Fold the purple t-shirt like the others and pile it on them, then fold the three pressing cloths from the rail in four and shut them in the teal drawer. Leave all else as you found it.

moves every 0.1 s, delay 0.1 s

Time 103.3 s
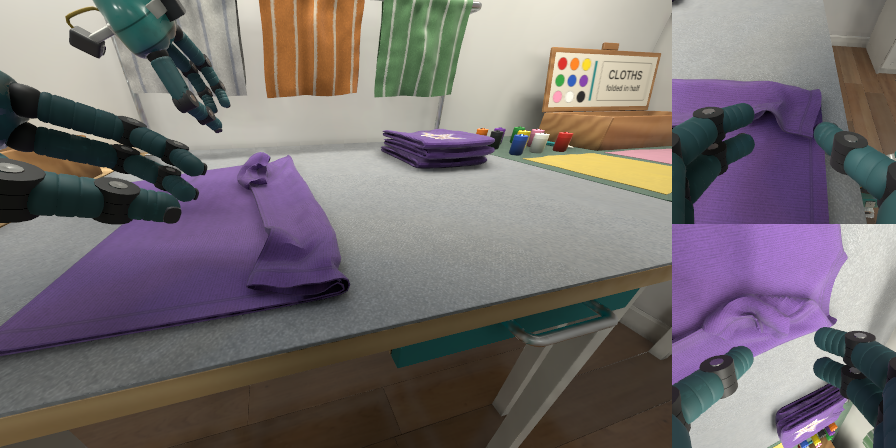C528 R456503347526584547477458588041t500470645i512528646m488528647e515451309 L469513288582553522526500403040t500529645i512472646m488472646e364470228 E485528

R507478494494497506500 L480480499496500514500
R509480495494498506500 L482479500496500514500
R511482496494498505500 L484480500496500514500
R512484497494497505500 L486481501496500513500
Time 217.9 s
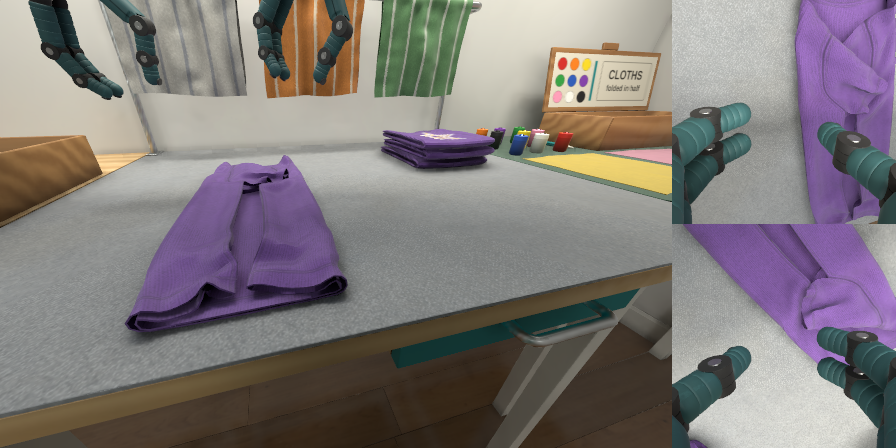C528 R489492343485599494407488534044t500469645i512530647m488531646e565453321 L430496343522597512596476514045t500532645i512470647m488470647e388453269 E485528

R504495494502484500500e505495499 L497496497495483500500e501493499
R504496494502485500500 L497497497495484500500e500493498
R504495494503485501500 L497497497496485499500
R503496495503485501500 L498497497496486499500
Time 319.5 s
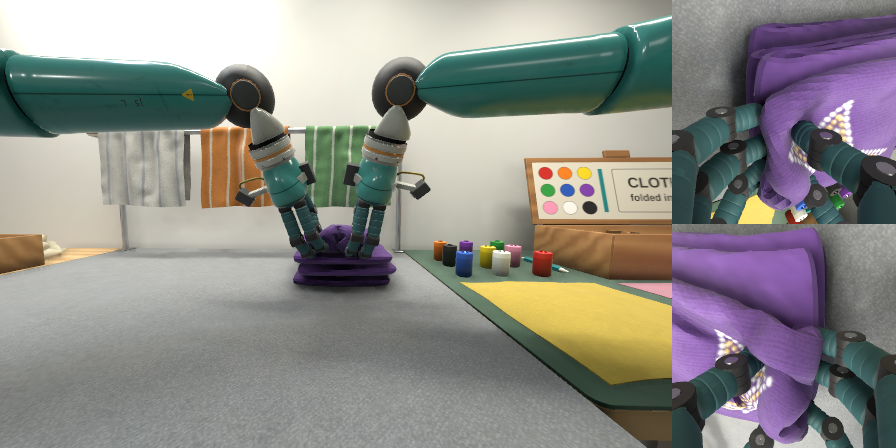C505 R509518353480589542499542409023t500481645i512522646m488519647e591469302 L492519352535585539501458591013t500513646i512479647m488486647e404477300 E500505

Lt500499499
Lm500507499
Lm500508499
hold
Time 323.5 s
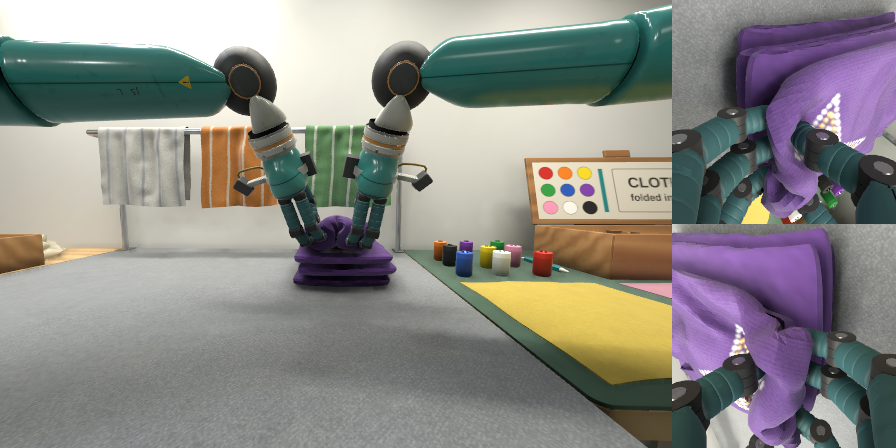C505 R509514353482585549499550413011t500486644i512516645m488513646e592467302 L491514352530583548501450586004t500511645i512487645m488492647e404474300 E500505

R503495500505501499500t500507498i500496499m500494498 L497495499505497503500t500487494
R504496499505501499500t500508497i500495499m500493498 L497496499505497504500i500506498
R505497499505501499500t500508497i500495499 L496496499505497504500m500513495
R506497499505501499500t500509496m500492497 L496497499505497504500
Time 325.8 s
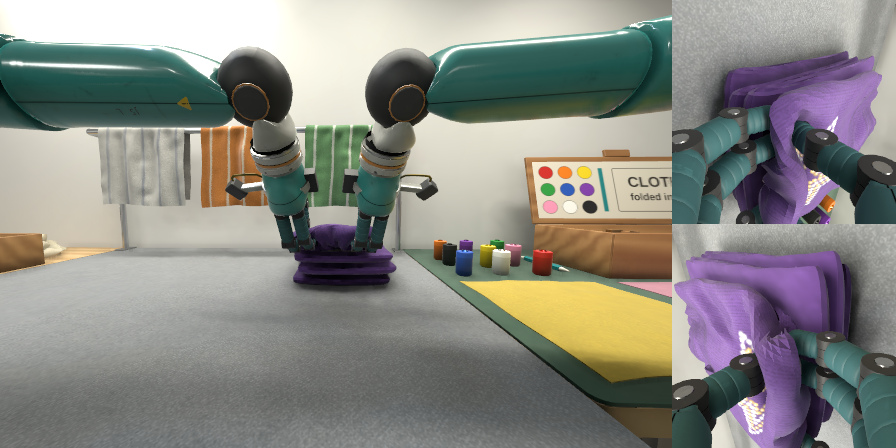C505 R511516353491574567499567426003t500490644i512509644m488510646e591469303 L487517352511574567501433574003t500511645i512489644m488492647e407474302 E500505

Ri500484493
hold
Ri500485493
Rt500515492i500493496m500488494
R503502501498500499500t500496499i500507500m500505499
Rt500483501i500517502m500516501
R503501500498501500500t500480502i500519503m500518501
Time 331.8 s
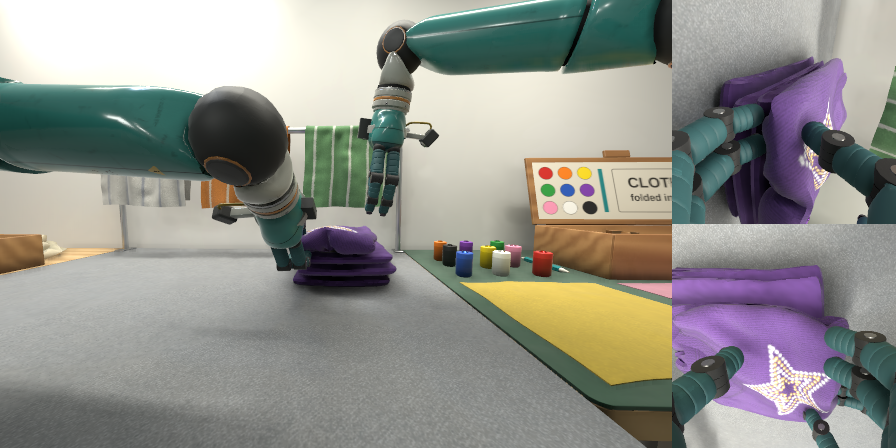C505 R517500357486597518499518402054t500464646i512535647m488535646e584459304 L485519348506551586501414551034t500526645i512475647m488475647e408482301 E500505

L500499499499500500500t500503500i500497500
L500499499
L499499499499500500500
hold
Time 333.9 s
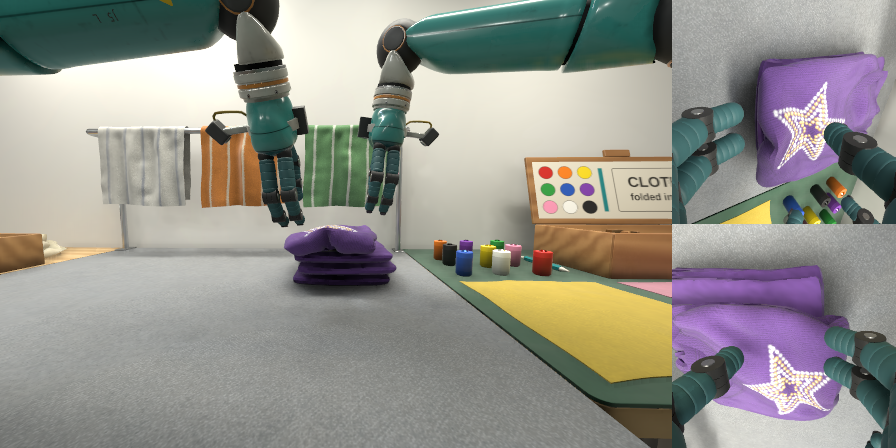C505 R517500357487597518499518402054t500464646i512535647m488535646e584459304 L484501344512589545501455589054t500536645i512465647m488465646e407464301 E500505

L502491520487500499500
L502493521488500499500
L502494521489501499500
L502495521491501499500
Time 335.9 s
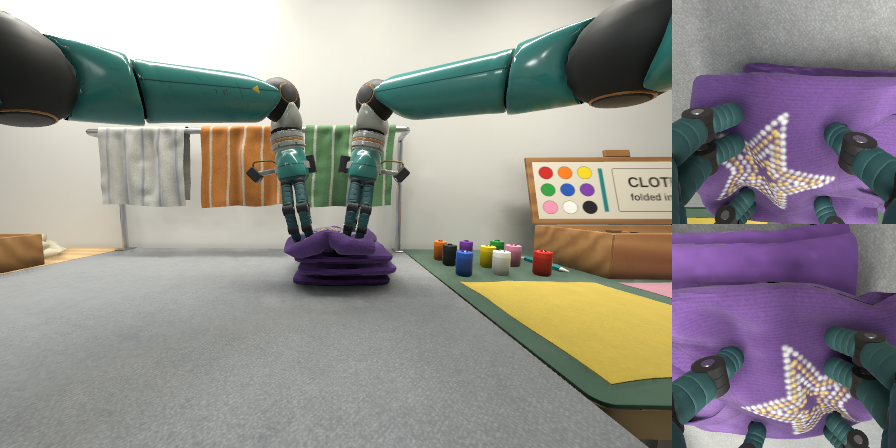C505 R508515364483598504499504400054t500464646i512535647m488535646e569467308 L486516363517598503501497600054t500536645i512465647m488465646e425472308 E500505

R500501500500500500500
hold
hold
Rt500499500i500501500
hold
hold
Lm500500501
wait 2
R501501502 L501501501
R502501503 L501501503
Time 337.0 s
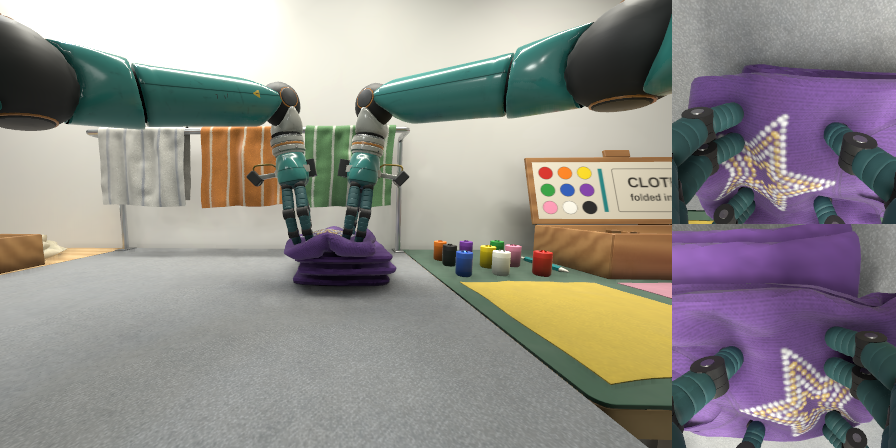C505 R508515364483598504499503400055t500463646i512535647m488535646e569467308 L486516363517598503501497600054t500536645i512465647m488465647e425472308 E500505

R502501504 L502501504
R503501505 L502501504
R503501506 L503500505m500500499
R503501506 L503500506
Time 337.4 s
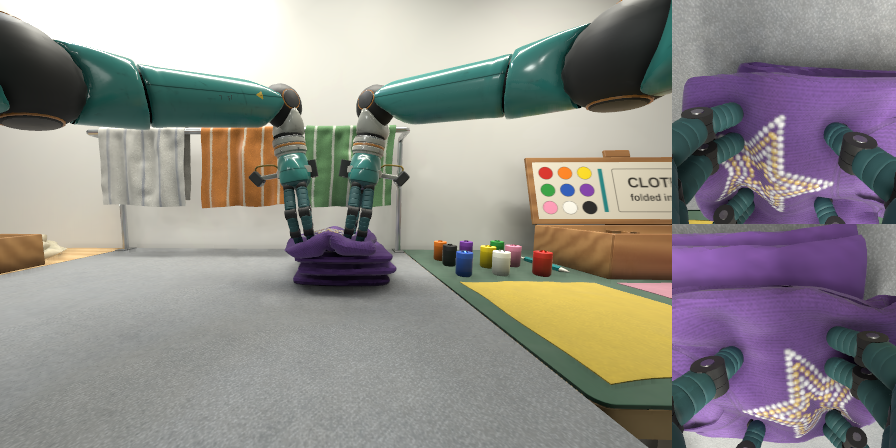C505 R509515366482598503499503400056t500463646i512537647m488536647e568467308 L487517364517598503501497600054t500536645i512465647m488465647e428472308 E500505

R504501506 L503500506m500501499
R504501506i500499500 L502500506
R503501506 L502500505
R503501506i500498500 L502501505
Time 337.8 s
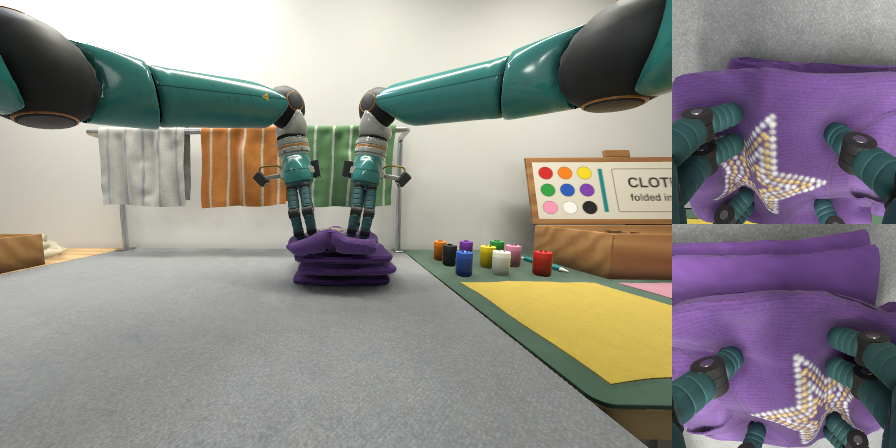C505 R510516368483598504499503400056t500463646i512537647m488536647e567467309 L488516367517598503501497600054t500536645i512465647m488465646e431471309 E500505

R503501505 L503501505
R503500505m500499501 L503501505
R502500504 L502500504
R502501503i500498500 L501500504
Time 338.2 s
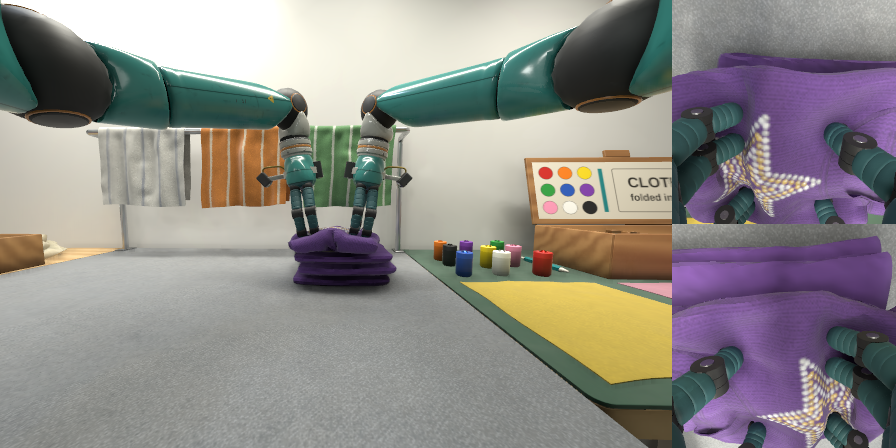C505 R511515370483598504499503400056t500463646i512536647m488536647e566467309 L489517368517598503501497600054t500536645i512465647m488465646e433471309 E500505

R501501502
Lm500500501
Rm500498499
Ri500498499
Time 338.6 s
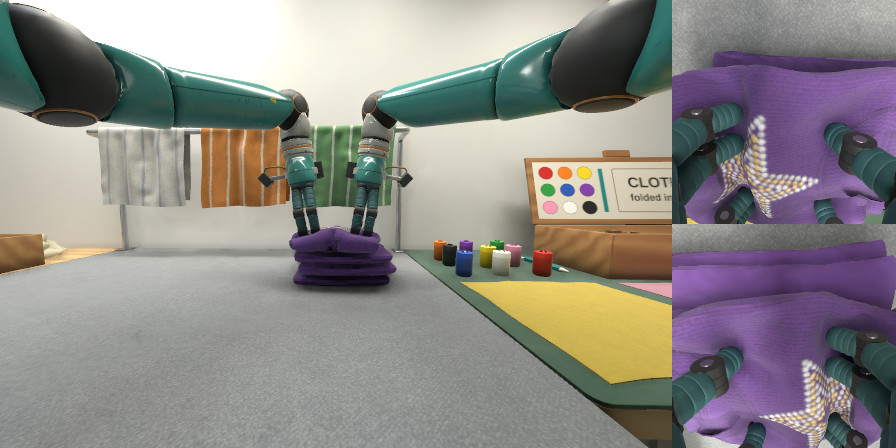C505 R512516371483598504499503400055t500463646i512535646m488535647e566467309 L489516369517598503501497600054t500536645i512465647m488465647e434471309 E500505

Lm500501500
R502501501 L501500501i500501500
R504501501
R505500501 L502501501
R505500501i500499501 L502501501
R505501501i500500501 L502500502
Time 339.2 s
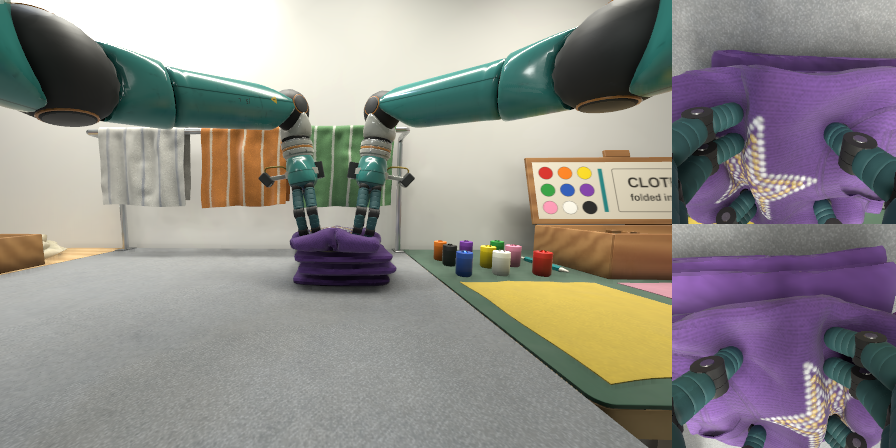C505 R513515371483598504499504400054t500463646i512534646m488535647e567467309 L489517369517598503501497600054t500536645i512465647m488465647e435470309 E500505

R505501501 L502500502
hold
hold
Lm500501499
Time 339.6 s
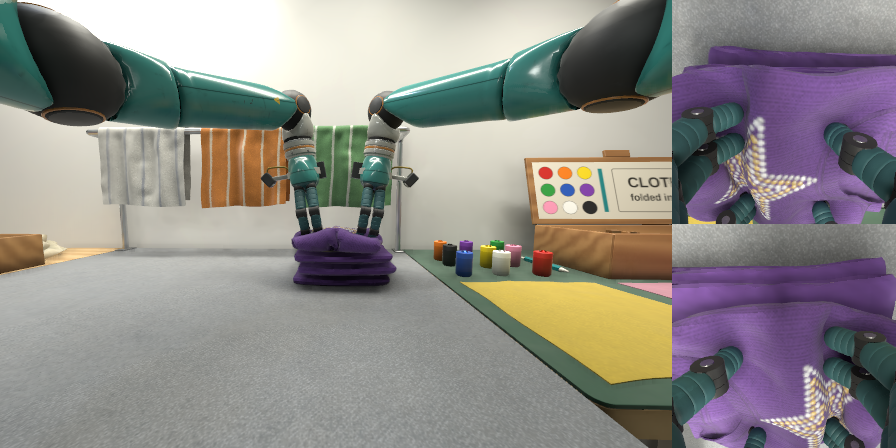C505 R515516371483598504499504400055t500463646i512535647m488535646e568467308 L490516370517598503501497600054t500536645i512465647m488465647e436470309 E500505

Rm500501500
R500499500t500501500i500501500 L500499500
R501489500 L500489500
R501478500501500500500 L500478500501500500500
R502471499504500500500 L499471499505500500500
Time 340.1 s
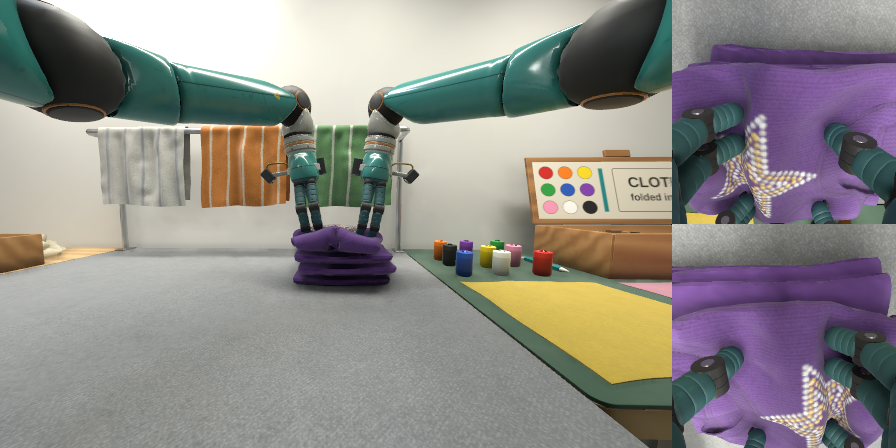C505 R515511371483598504499504400054t500464646i512535647m488535646e568465308 L490512370517598503501496600053t500536645i512465647m488466646e436468309 E500505

R503468498508500499500 L498468498508500501500m500499500
R506467496512500498500e523480494 L496467497511500501500m500499501
R509467494514500499500 L494466496514500501500
R512470493513500499500 L491468495514499501500
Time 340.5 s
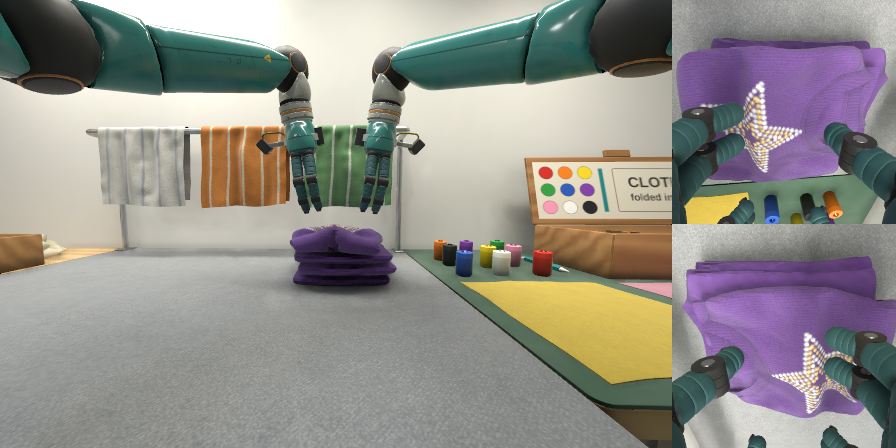C505 R518497370485597520499520402054t500464646i512535647m488535646e577458306 L488497369516597520501480598054t500536645i512465647m488465647e428461307 E500505

R513474492512500499500 L490473495512499501500
R513479492511500499500 L489478496511500501500
R512485493509500499500 L491483496509500501500
R507492496505500499500 L495491497505500500500
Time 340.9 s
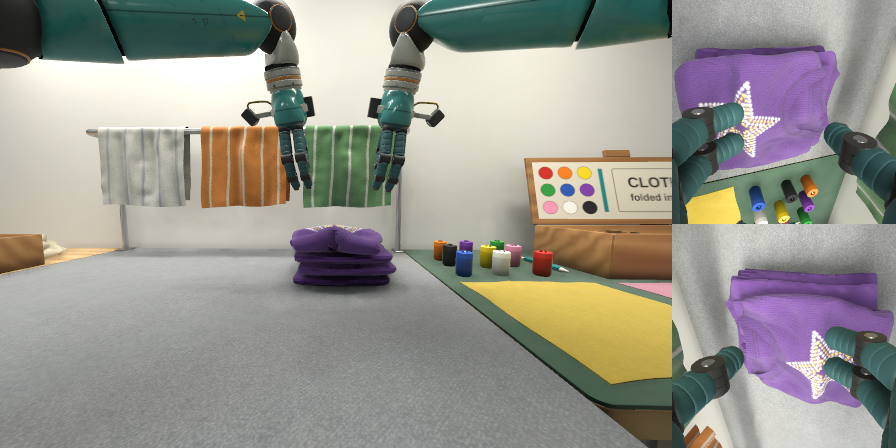C505 R523487367486592536499537407054t500464646i512535647m488535646e588454301 L484487368514592536501464593054t500536645i512465647m488465647e419458305 E500505

R502497499
L499501501
hold
R500498501t500504500i500496500m500496500 L500497500t500496500i500504500m500505500
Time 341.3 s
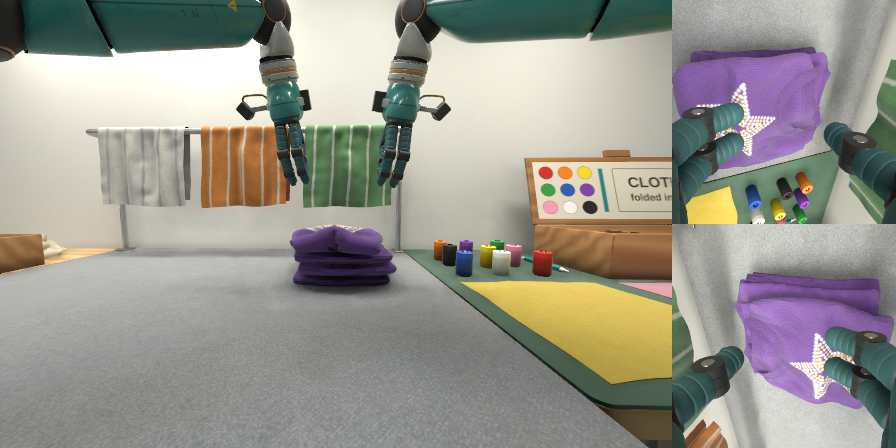C505 R524487367487592537499538407054t500464646i512535647m488535646e589453301 L483487368515592537501462593054t500536645i512465647m488465647e418457304 E500505

R502485503504501499500t500505500i500495500m500495500 L501485502504500501500t500495500i500505500
R504472506508501499500t500505500i500495500 L501472506508499502500i500505500m500505500
R506463510511501498500t500501500i500499500m500499500e501482494 L501463510511498502500m500503499
R508459514512502497500t500508498i500494499m500494499 L502459514513498502500t500489498i500509498m500509498
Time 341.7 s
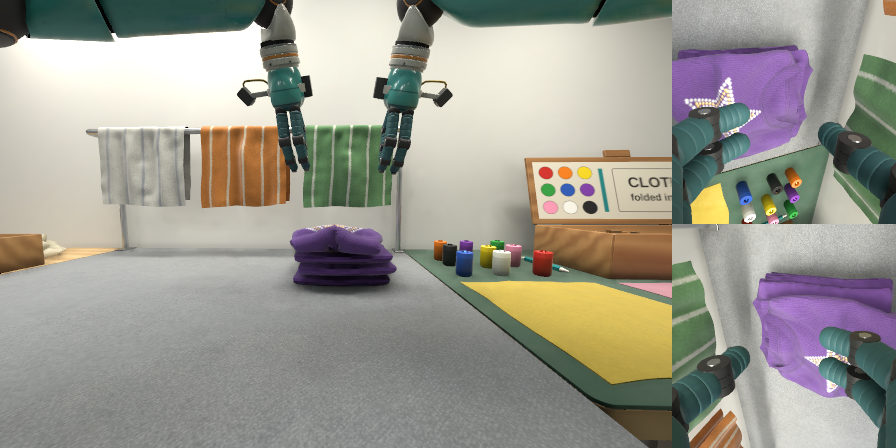C505 R525476370489588547499547412046t500468646i512531647m488531647e589449300 L484476370512588546501453588044t500532645i512470647m488470647e420452304 E500505

R508456519514502497500t500501500i500498500m500498500 L502456519514499502500t500496499i500503499m500503499
R508457524515502497500t500507499i500494499m500495499 L502456524515498503500t500500501i500499500m500500501
R508459529516502497500t500498501i500500501m500500501 L502459528516498503500t500504501m500497501
R508463532516503497500i500501500 L502462532516497503500i500497501
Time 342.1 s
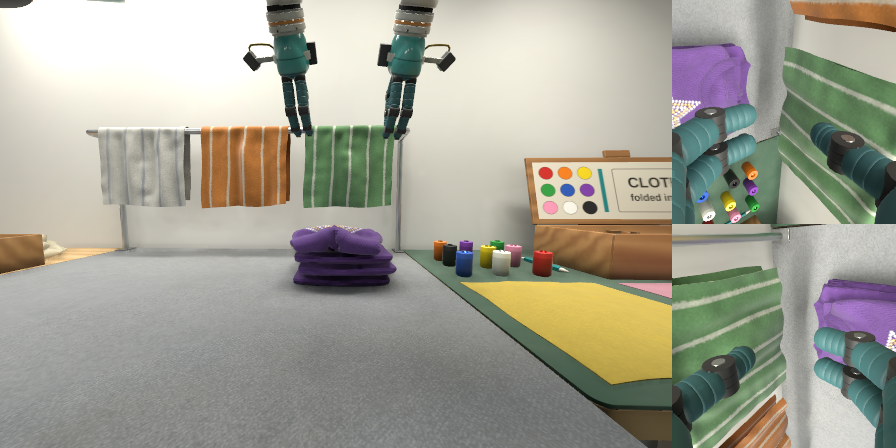C505 R529457380494576565499565424037t500473645i512527646m488528646e586442299 L484457381508576565501435576039t500529645i512472646m488472647e426444303 E500505

R508469534515503497500 L502468534515497503500
R507474536514502497500 L503474535514497502500t500501500
R507478535513502498500 L503480535513498502500
R505484530510502498500 L502484530511498502500
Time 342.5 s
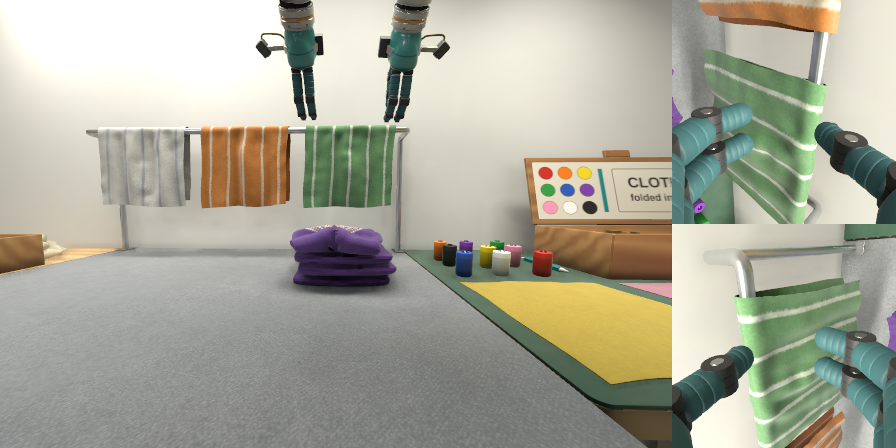C505 R532445396499562579499579438041t500470646i512529646m488529647e579440300 L485445396502562579501421562042t500530645i512471647m488471647e436441303 E500505

R503491518506501499500 L501491518
R501497506
L500500501501500500500
L500500500
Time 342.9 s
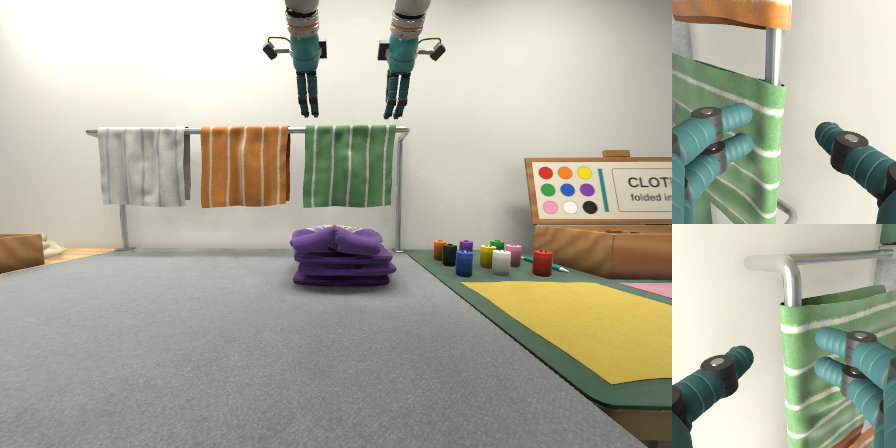C505 R533442400501558582499582442041t500470646i512529646m488529647e577440300 L486443401501558582501418558042t500530645i512471647m488471647e440440303 E500505

R500502501 L500502501
R499506507 L501508507
R498511514 L502515514
R497514518 L502518518
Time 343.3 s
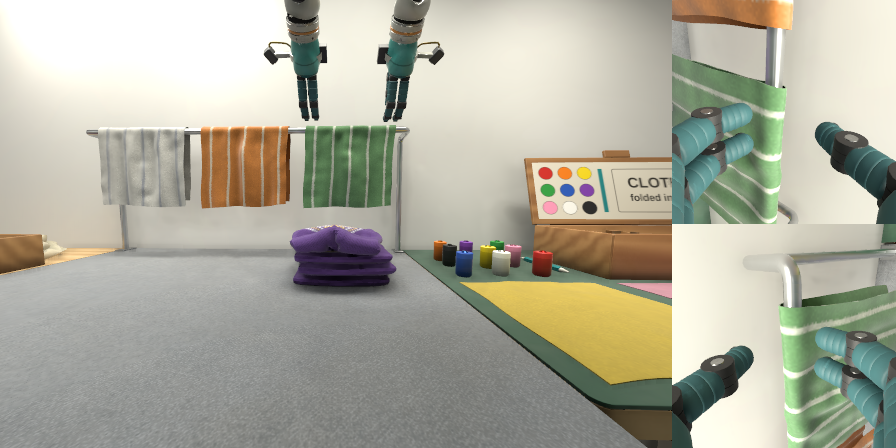C505 R533445403501558582499582442041t500470646i512529646m488529647e575441302 L486446404501557582501418557042t500530645i512471647m488471647e441442304 E500505

R498512517 L502517517
R499507510 L501510510
L500503503
hold
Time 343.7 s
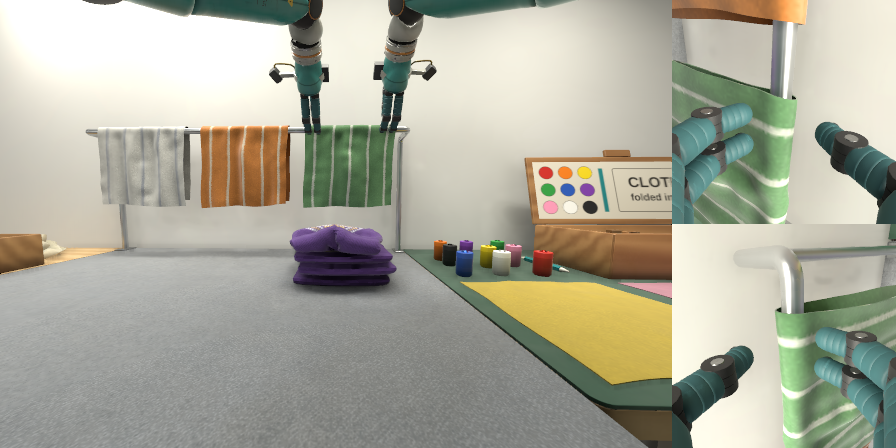C505 R532448408501558582499582442041t500470646i512529646m488529647e571443303 L486450409501558582501418558042t500530645i512471647m488471647e445444304 E500505

hold
R501502503 L500502503
R500504506 L500504505
R500506508 L501505507
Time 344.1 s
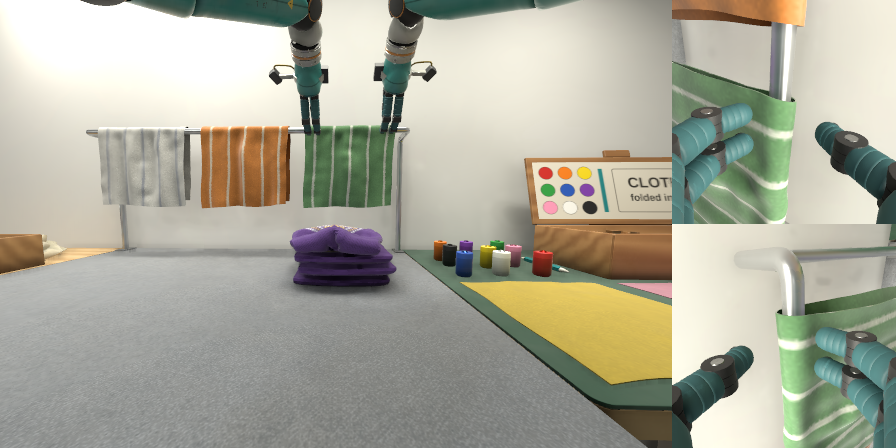C505 R533449409501558582499582442041t500470646i512529646m488529647e570444303 L486451410501557582501418557042t500530645i512471647m488471647e446445305 E500505

R499506508 L501505508
R500506508 L501505508
R500505508 L500505508
R500505508 L500505507
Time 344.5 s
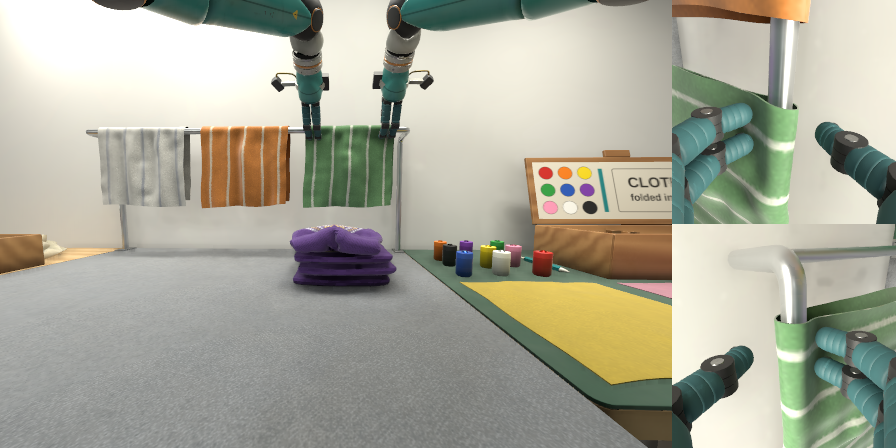C505 R532452413501558582499582442041t500470646i512529646m488529647e567445304 L486454413501558582501418558042t500530645i512471647m488471647e451446305 E500505

R500504507 L500504505
L500502503
hold
R500500500
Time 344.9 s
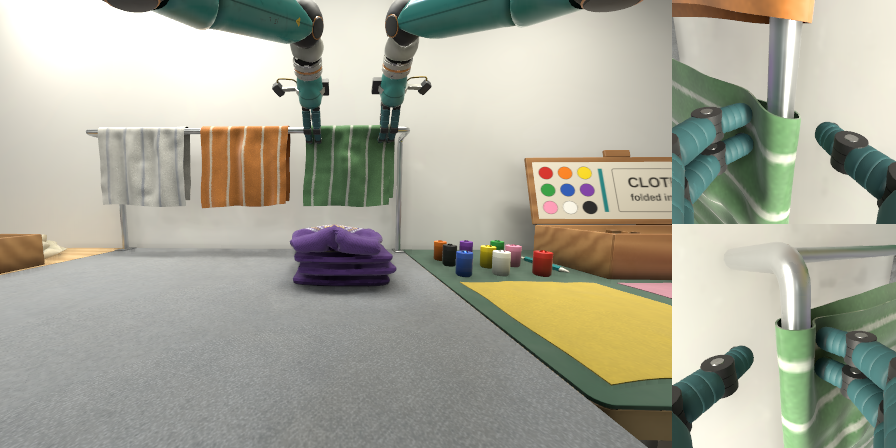C505 R532453414501558582499582442041t500470646i512529646m488529647e565446305 L486455415501558582501418558042t500530645i512471647m488471647e453446304 E500505

L500500500
hold
hold
hold
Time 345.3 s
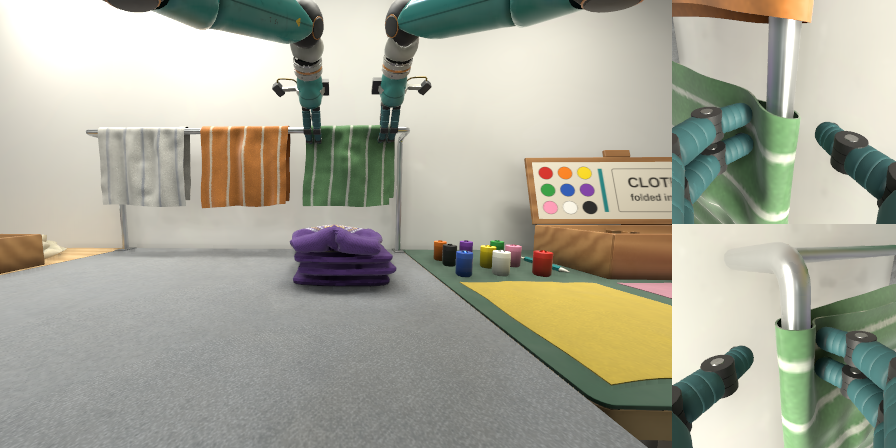C505 R532453414501558582499582442041t500470646i512529646m488529647e565446305 L486455415501557582501418557042t500530645i512471647m488471647e453446304 E500505

hold
hold
hold
hold
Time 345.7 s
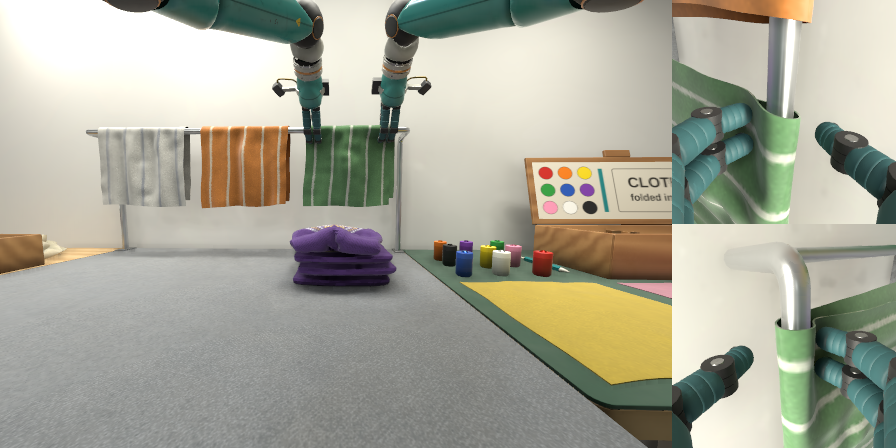C505 R532453414501558582499582442041t500470646i512529646m488529647e565446305 L486455415501557582501418557042t500530645i512471647m488471647e453446304 E500505

hold
hold
hold
hold
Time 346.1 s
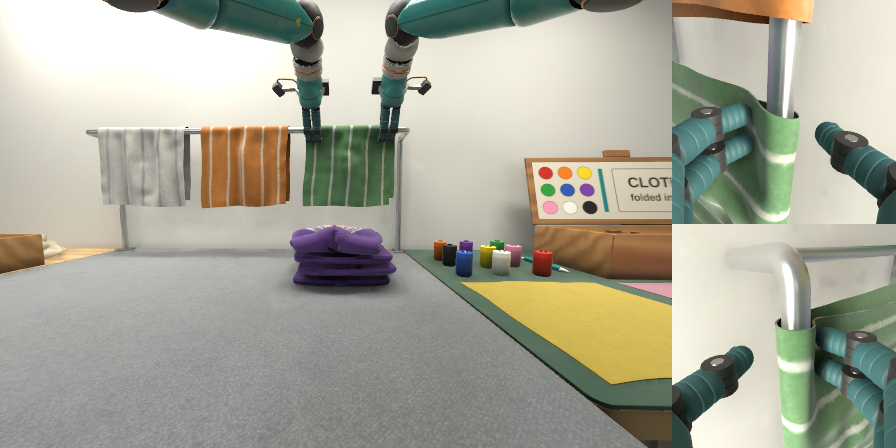C505 R532453414501558582499582442041t500470646i512529646m488529647e565446305 L486455415501557582501418557042t500530645i512471647m488471647e453446304 E500505

hold
R500501500t500505500i500495500m500494500 Lt500495500i500505500m500505500
R500501499 L500501499
R500502499t500505500m500494500 L500502499t500495500i500505500m500505500
R500502499t500505500i500495500m500494500 L500502499t500495500i500505500m500505500
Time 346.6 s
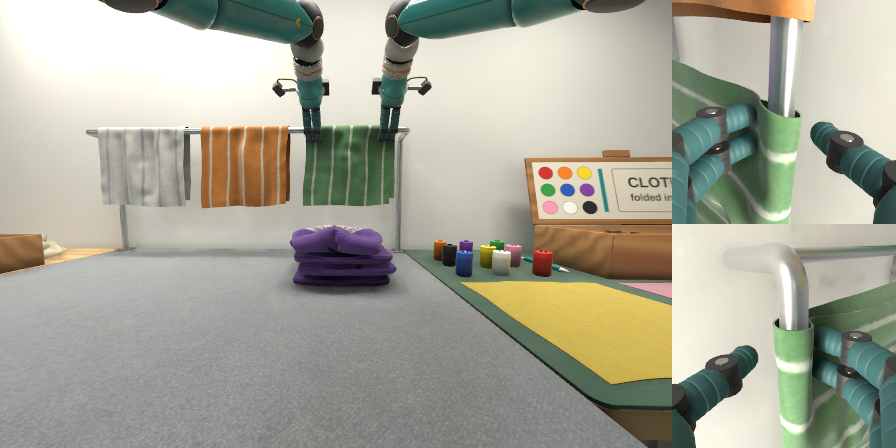C505 R532453414501557582499582443032t500475646i512525646m488524647e565446305 L486455414501557582501418557033t500526645i512475647m488475647e452446305 E500505

R500502499t500505500i500495500m500494500 L500502499t500495500i500505500m500505500
Rt500505500m500494500 Lt500495500i500505500m500505500
R500501499t500505500i500495500m500494499 Lt500495500i500505500m500505500
Rt500505500i500495500m500494499 Lt500495500i500505500m500505500
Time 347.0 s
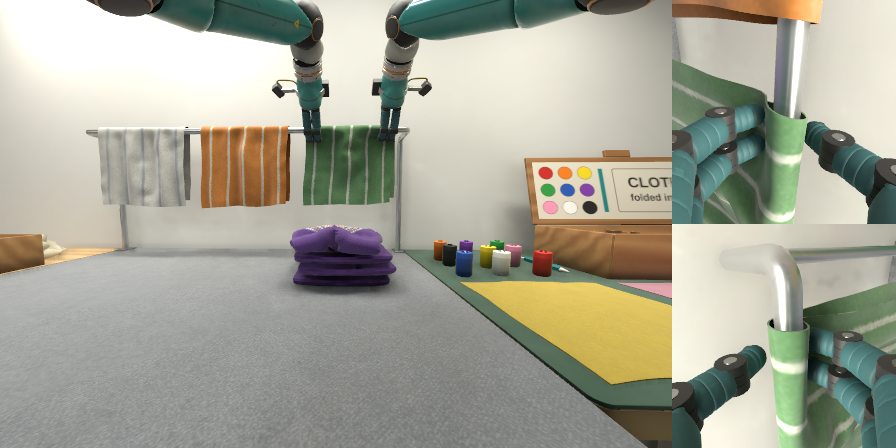C505 R532454414501557582499582443021t500481646i512520646m488518647e566446305 L486456414501557582501418557022t500520645i512480647m488481647e451447305 E500505

Rt500505500m500494500 Lt500495500i500505500m500505500
Rt500505500i500495500m500495500 Lt500495500i500505500m500505500
Rt500505500i500495500m500495500 Lt500495500i500505500m500505500
Rt500505500m500494500 Lt500495500i500505500m500505500
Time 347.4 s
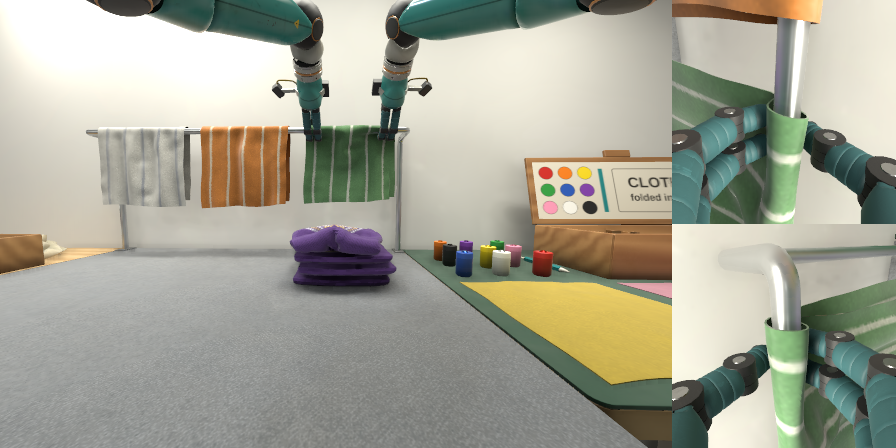C505 R532454414501558582499582442010t500486646i512515647m488512647e566446305 L486456414501557582501418557011t500515646i512486647m488486647e451447305 E500505

Rt500505500i500495500m500494500 Lt500495500i500505500m500506500
Rt500506500i500495500m500494500 L500501499t500494500i500505500m500506500
Rt500506499i500495500m500492499 Lt500498499i500505500m500506500
Rt500502499i500494500m500492499 L500501500i500506499m500507499
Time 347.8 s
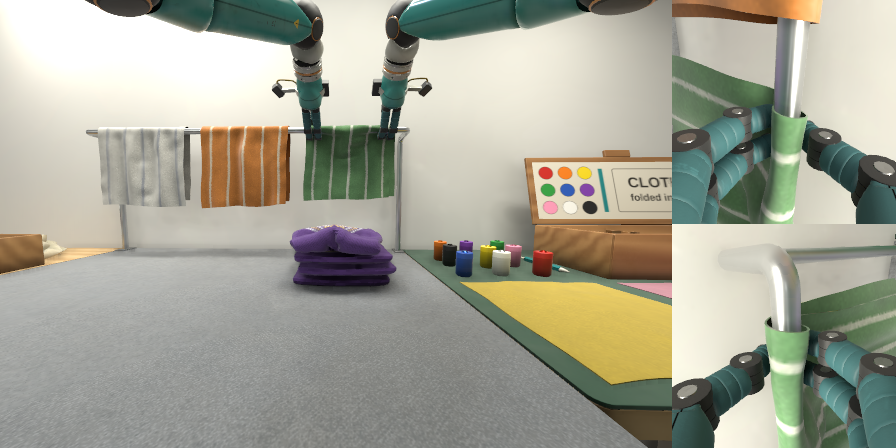C505 R532454414501558582499582442005t500489647i512512647m488510648e566446305 L486456414501557582501418557007t500514647i512489647m488490648e451447305 E500505

Ri500493499m500496498 Li500507499m500508499
Ri500492499 Li500507499m500508499
Ri500492499 Lt500497499i500507499
Ri500491499 Li500508499m500507498
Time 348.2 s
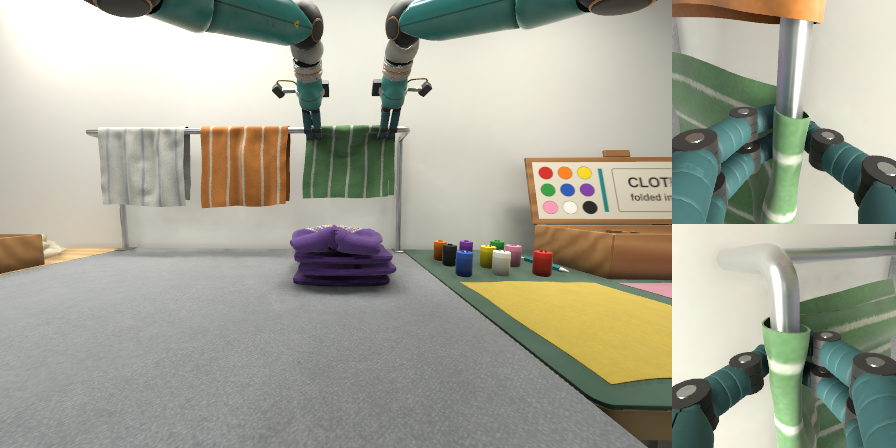C505 R532454414501558582499582442003t500488646i512509648m488508648e566446305 L486456414501558582501418558005t500515646i512493648m488494649e451447305 E500505

Rt500505498i500494497m500494498 Lt500494498i500505498m500506497
Rt500509497i500492496m500491497 Lt500490497i500508496m500509496
Rt500512495i500490494m500489496 Lt500487495i500510495m500512495
hold
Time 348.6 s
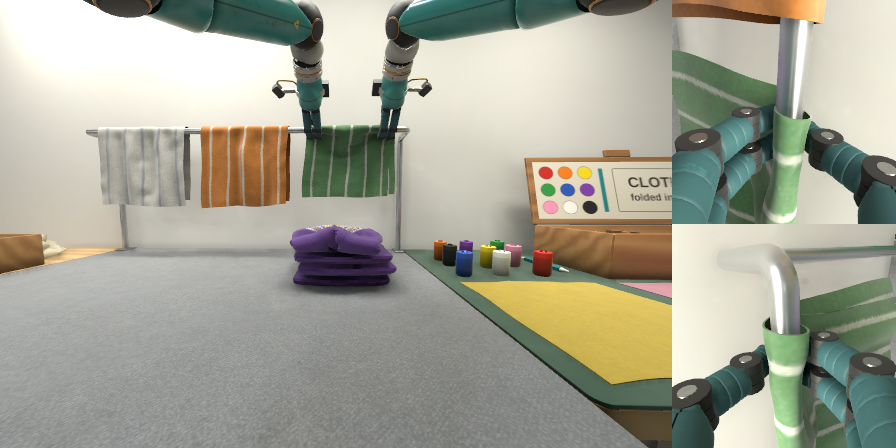C505 R532454414501558582499582442002t500489646i512508648m488508648e566446304 L486456414501558582501418557003t500514646i512493648m488494648e451447305 E500505

hold
Ri500490496 Lm500511495
hold
hold
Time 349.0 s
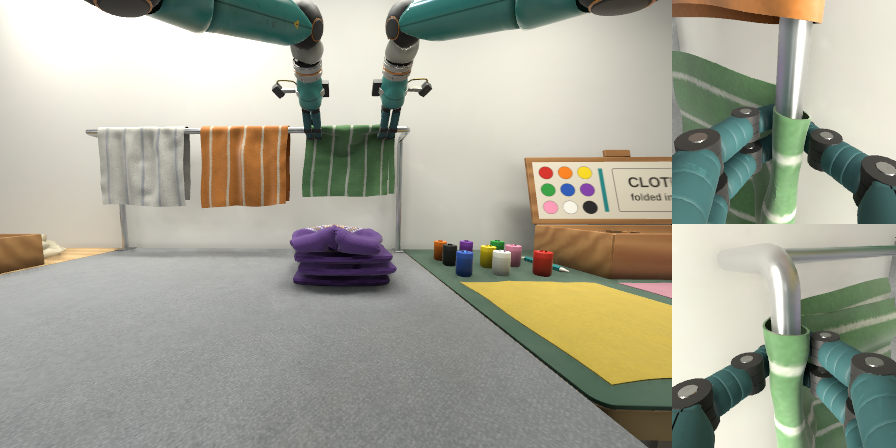C505 R532454414501557582499582443001t500490646i512508648m488508648e566446304 L486456414501558582501418558003t500514646i512493648m488494648e451447305 E500505

hold
hold
hold
hold
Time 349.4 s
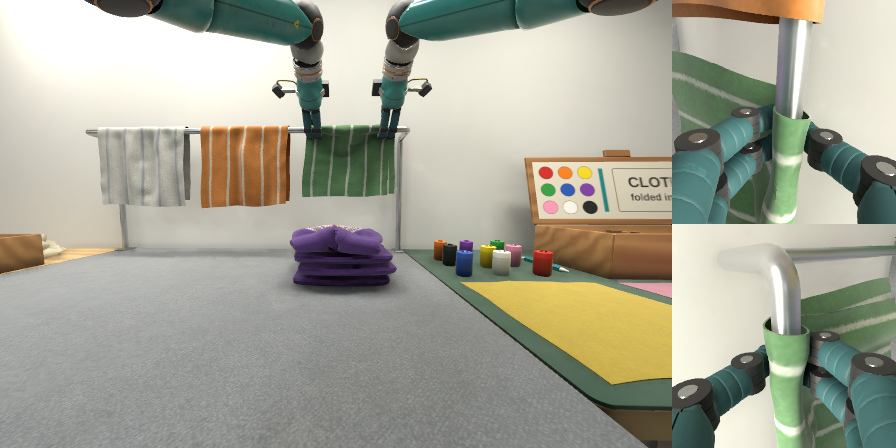C505 R532454414501557582499582443001t500490646i512508648m488508648e566446304 L486456414501558582501418558003t500514646i512493648m488494648e451447305 E500505

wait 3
Rt500509496i500491496m500491496 L500499499t500489496i500509496m500510495
R500498498t500504497i500496497m500497497 L500499498t500494497i500503497m500503497
R500497497t500497499i500503499m500504499e503495497 L500498497t500500499i500495498m500495498
R500496496t500494500i500507499m500508499 L500497496t500503499i500492498m500491498
R500495494t500493501i500507500m500508500 L500496494i500492499m500490499
R500496494i500505499m500506499 L500496494i500493500m500492500
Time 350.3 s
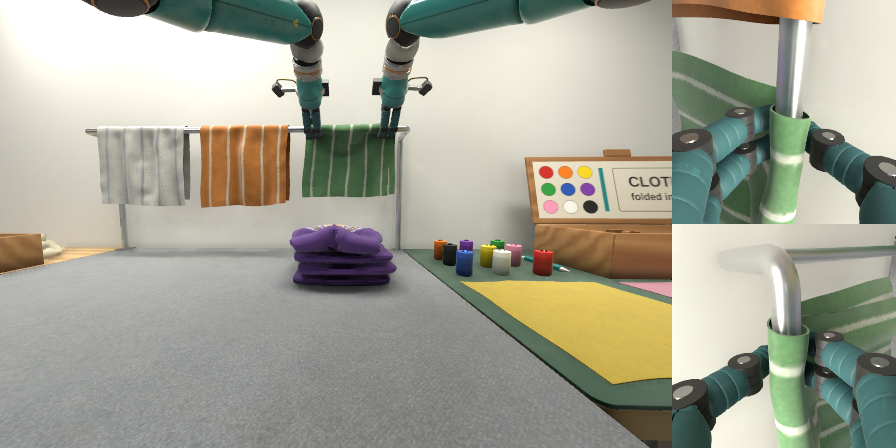C505 R532453413501557582499582443011t500486645i512514647m488514647e568445304 L486455413501557582501418557012t500517646i512487646m488488647e449446305 E500505

R500497495t500498500i500502499 L500497496i500496500m500495500
R500497496 L500498496i500499500m500499500
R500498497i500499499m500499500 L500498497t500496499i500502500m500503500
R500498498t500503499i500497499 L500499498t500493498i500505499m500506499
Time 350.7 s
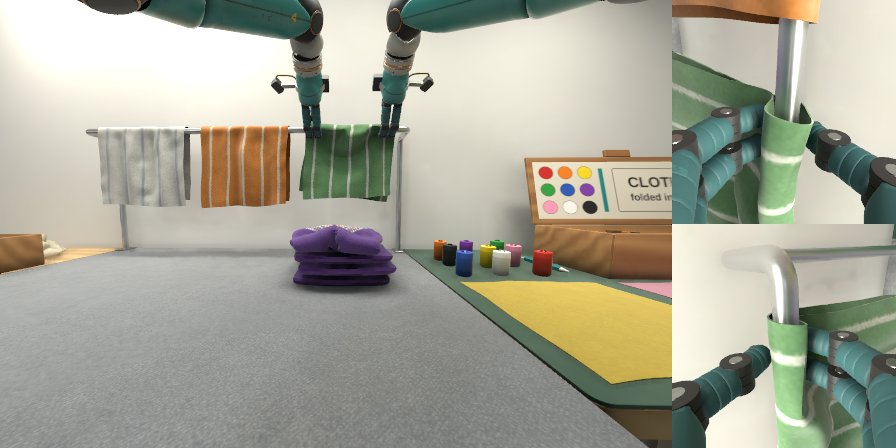C505 R532452411501557582499582443019t500483646i512519647m488519646e569444303 L486454411501557582501418557019t500519646i512482646m488482647e447446305 E500505

Rt500506498i500494498m500496499
L500500499i500504499
Rt500499500i500498499m500499499
Rt500503499i500496499m500496499
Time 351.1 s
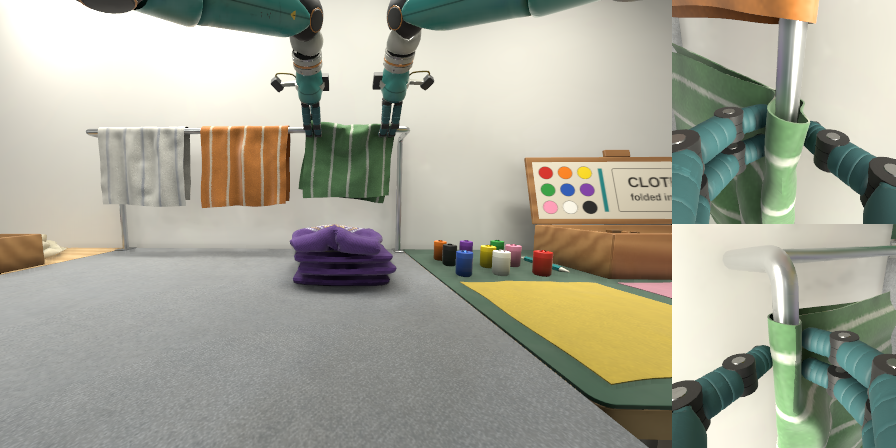C505 R532452411501558582499582442016t500485645i512519647m488519647e569444303 L486454411501557582501418557016t500518646i512485646m488485647e447446305 E500505

Rt500504499i500495499m500495499
Lt500494498
Li500503499m500503499
R500500500
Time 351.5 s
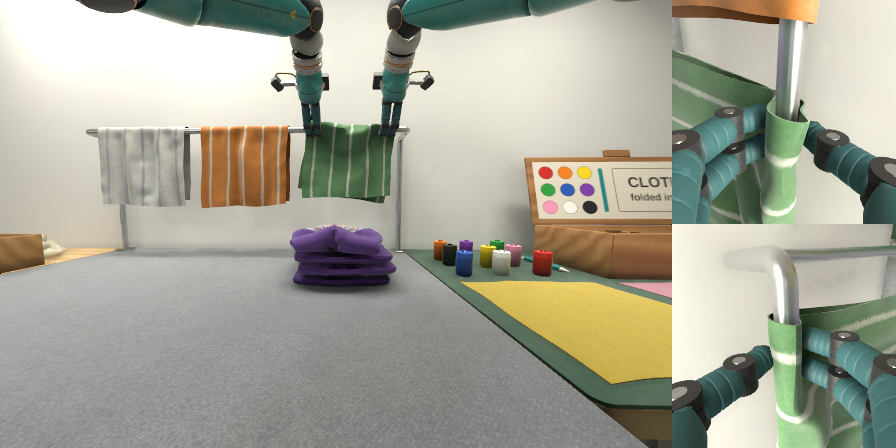C505 R532452411501558582499582442016t500486645i512519647m488519647e569444303 L486454411501557582501418557016t500518646i512485646m488485647e447446305 E500505

Ri500494498 Lt500495498
hold
hold
Lt500494498
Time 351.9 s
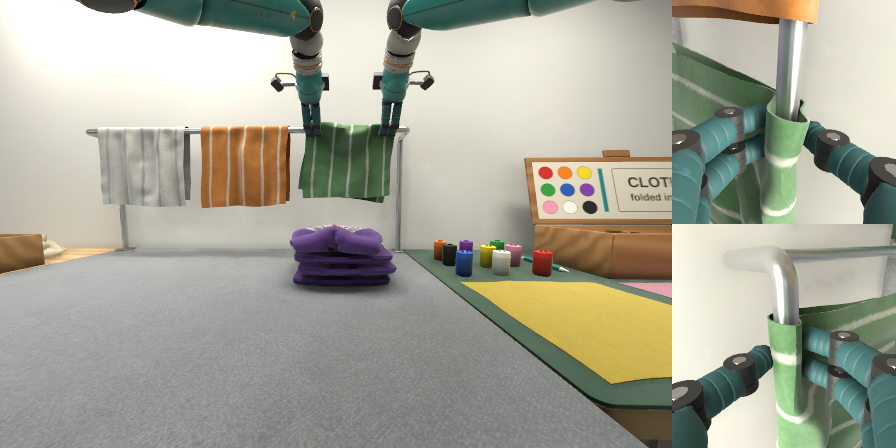C505 R532452411501558582499582442016t500485645i512519647m488518647e569444303 L486454411501557582501418557016t500518646i512485646m488485647e447446305 E500505

Lt500493498
Li500504499m500504499
hold
hold
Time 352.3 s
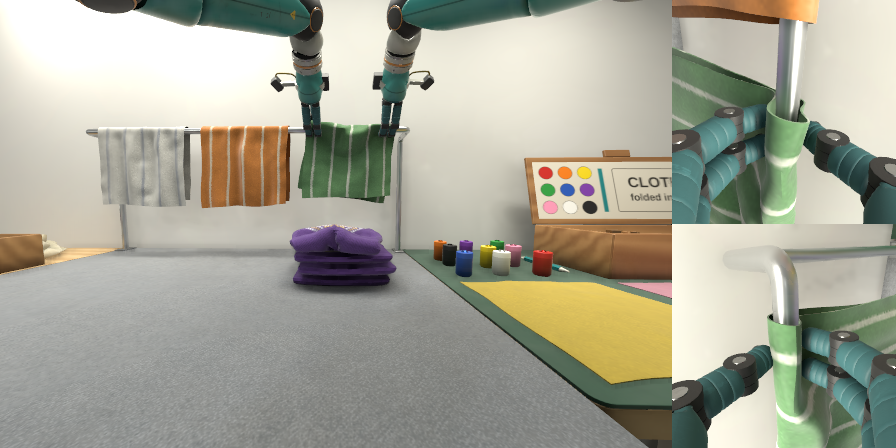C505 R532452411501558582499582442016t500485645i512519647m488518647e569444303 L486454411501557582501418557016t500518646i512485646m488485647e447446305 E500505

Lt500494498i500503499m500503499
hold
Lt500495498
Li500502499m500502499
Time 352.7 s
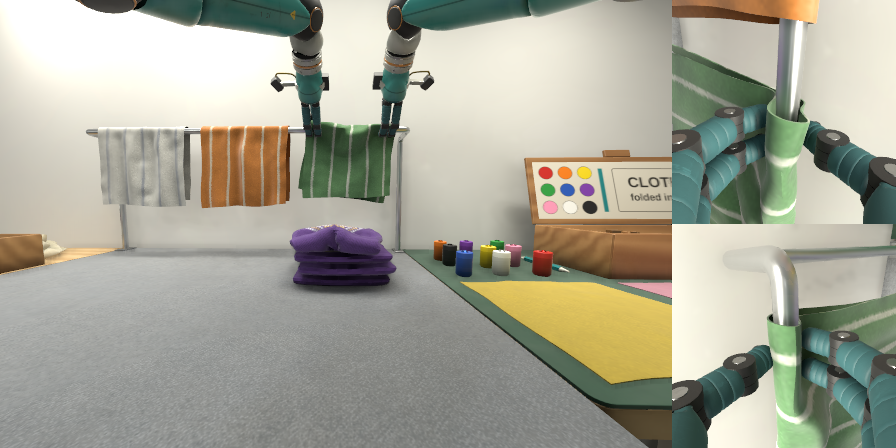C505 R532452411501558582499582442016t500485645i512519647m488518647e569444303 L486454411501557582501418557016t500518646i512485646m488485647e447446305 E500505

hold
hold
Lt500494498i500503499m500503499
Lt500493498i500504499m500504499
